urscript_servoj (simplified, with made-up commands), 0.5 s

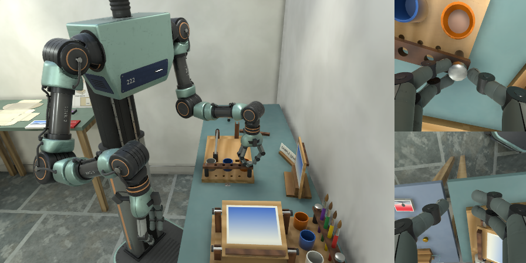R joints -2 26 118 28 -107 -104, 414 -321 192, 11 2 -99, -45 89 -3, 29, tips 0 -24 146, 12 23 146, -12 23 146. L joints 4 -2 98 -1 -102 -135, 438 227 99, 0 0 -100, 71 70 -1, 18, tips 0 18 143, 12 -19 146, -12 -15 146. Torso joints 865. Base. Camera 832 -629 767, -54 69 -48, 81 59 -6
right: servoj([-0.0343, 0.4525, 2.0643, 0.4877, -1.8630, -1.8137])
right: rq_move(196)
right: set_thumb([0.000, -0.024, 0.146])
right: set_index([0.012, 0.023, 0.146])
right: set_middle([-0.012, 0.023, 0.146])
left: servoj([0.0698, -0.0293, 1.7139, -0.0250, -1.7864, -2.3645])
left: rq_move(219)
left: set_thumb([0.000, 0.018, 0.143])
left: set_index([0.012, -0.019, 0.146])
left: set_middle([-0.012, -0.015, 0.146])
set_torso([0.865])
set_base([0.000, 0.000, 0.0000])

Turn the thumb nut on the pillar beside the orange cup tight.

right: servoj([-0.0342, 0.4514, 2.0642, 0.4863, -1.8634, -1.8143])
right: rq_move(195)
right: set_thumb([0.000, -0.024, 0.145])
left: servoj([0.0665, -0.0268, 1.7195, -0.0260, -1.7870, -1.1615])
left: rq_move(250)
left: set_thumb([0.000, 0.017, 0.144])
left: set_index([0.012, -0.014, 0.144])
left: set_middle([-0.012, -0.010, 0.144])
set_base([0.000, 0.000, -0.0004])
